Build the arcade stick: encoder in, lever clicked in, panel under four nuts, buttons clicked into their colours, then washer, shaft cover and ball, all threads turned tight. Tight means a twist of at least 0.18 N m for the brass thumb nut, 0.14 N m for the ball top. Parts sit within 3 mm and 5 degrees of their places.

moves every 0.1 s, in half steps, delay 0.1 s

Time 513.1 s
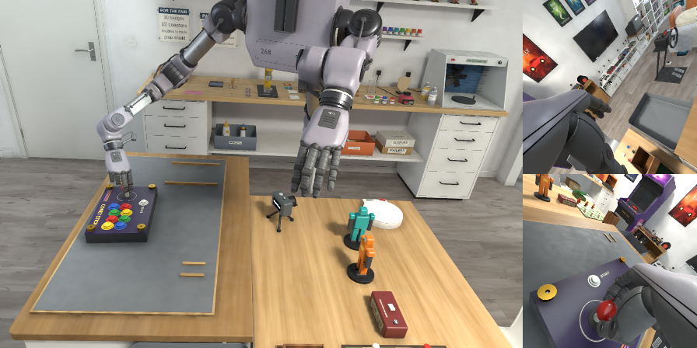C529 R389688548500600501531501405028t515525624i522569626m505568625r488541558l473539553e426599624 L529591413500600500541500591096t515512623i526395624m505394625r484394622l460398603e549601488

R500500500497584501500
R502500501499580502500
R502500501499580502500
R500500500499580502500
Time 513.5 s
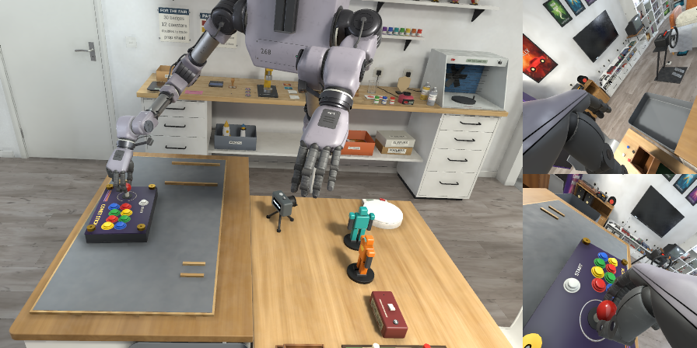C529 R389688548501600501468501405028t515525624i522569626m505568625r488541558l473539553e438604631 L529591413500600500541500591096t515512623i526395624m505394625r484394622l460398603e549601488

R500500500499586502500
R500500500501592503500
R501500498501584504500
R500500500501566504500
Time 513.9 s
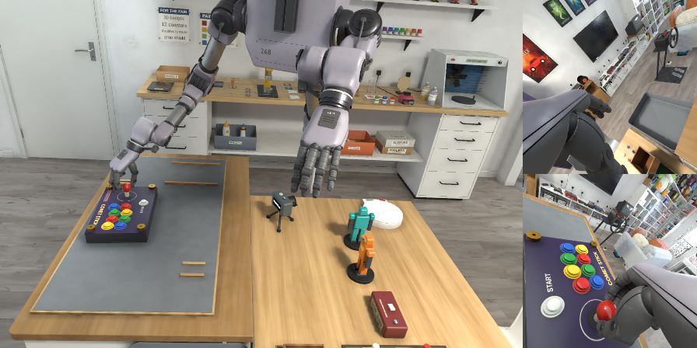C529 R389688548502600500423501436029t515525624i522569626m505568625r488541558l473539553e449611628 L529592413500600500541500591096t515512623i526395624m505394625r484394622l460398603e549601488

R500500500501540503500
Rt501505499m500497499r500501500
Rt501504499m500498499
Ri500496499r500500501
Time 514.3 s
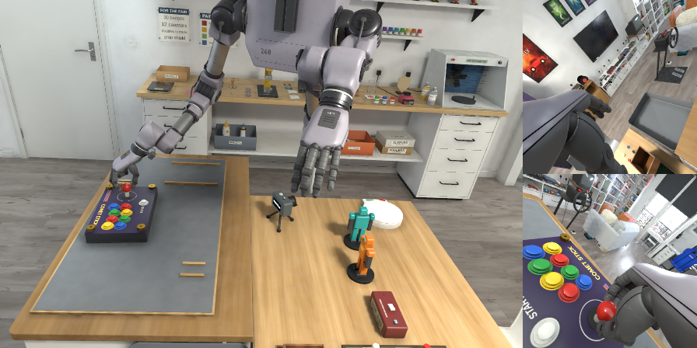C529 R389688548500600500406500465029t515525624i522569626m505568625r488541558l473539553e455616622 L529591413500600500541500591096t515512623i526395624m505394625r484394622l460398603e549601488

Rl500500501
R500500500500502500500m500498500r500500502
hold
R500500500500516500500
R500500500500536500500
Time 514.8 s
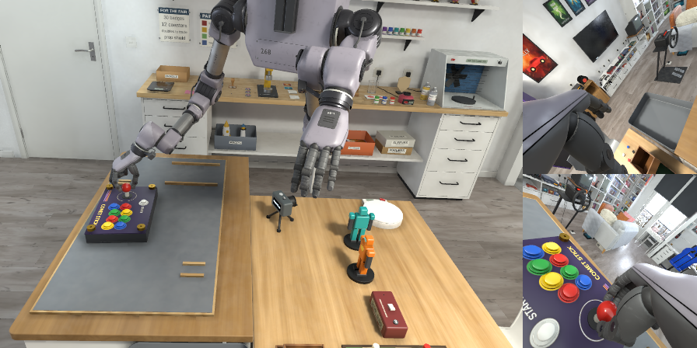C529 R389688548500600500406500466029t515524624i522569626m505568626r488542560l473539554e456617621 L529592413500600500541500591096t515512623i526395624m505394625r484394622l460398603e549601488

R500500500500562500500
R500500500500586500500
R500500500502596501500
R501500498502598501500
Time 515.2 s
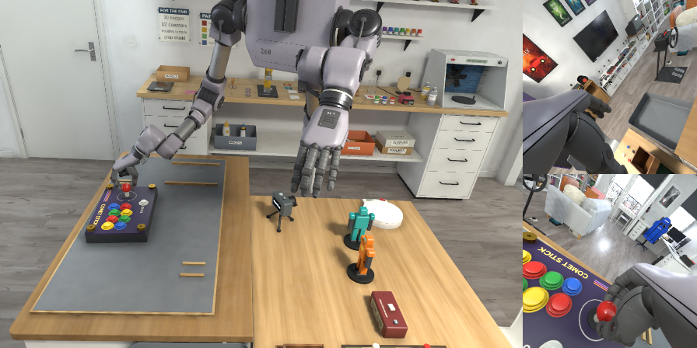C529 R389688548500600499402500518029t514524624i522569625m505568626r488542560l473539554e460622607 L529592413500600500541500591096t515512623i526395624m505394625r484394622l460398603e549601488

R499500497502600501500
R498500499503602499500
R500498500501602498500
R498498499501600498500r500499500l500500501
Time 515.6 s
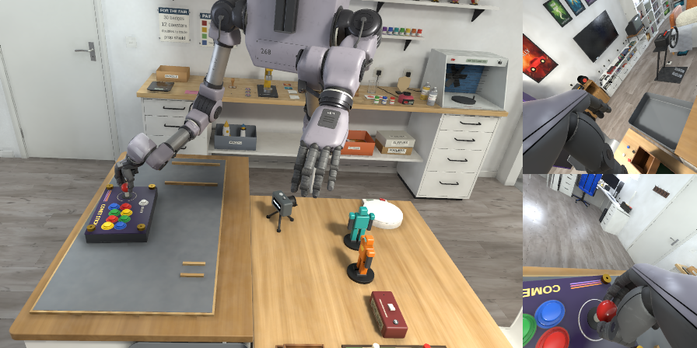C529 R389688547500600499440500580029t514524624i522568625m505568626r488542560l473539554e454623587 L529592413500600500541500591096t515512623i526395624m505394625r484394622l460398603e549601488

R500500500503600499500
R498498499503600499500
R497498501501586498500
R500498500500564500500
